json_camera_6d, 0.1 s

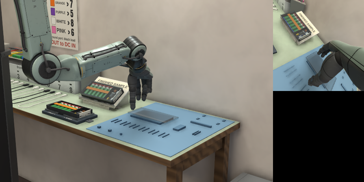R 3 38 1739, -1 96 28, 27 -26 93, 97, tips 20 -2 149, 30 114 150, 8 114 150, -13 48 80. Camera 596, 0 -96 -28
{"arm": {"position": [0.003, 0.038, 1.739], "rotation": [-0.962, -0.087, 0.259, 0.273, -0.264, 0.925], "gripper": 0.097, "thumb": [0.020, -0.002, 0.149], "index": [0.030, 0.114, 0.150], "middle": [0.008, 0.114, 0.150], "ring": [-0.013, 0.048, 0.080]}}

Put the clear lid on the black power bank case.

{"arm": {"position": [0.046, 0.039, 1.742], "rotation": [-0.859, -0.146, 0.491, 0.512, -0.239, 0.825], "gripper": 0.097, "thumb": [0.020, -0.002, 0.149], "index": [0.030, 0.114, 0.150], "middle": [0.008, 0.114, 0.150], "ring": [-0.013, 0.048, 0.079]}}
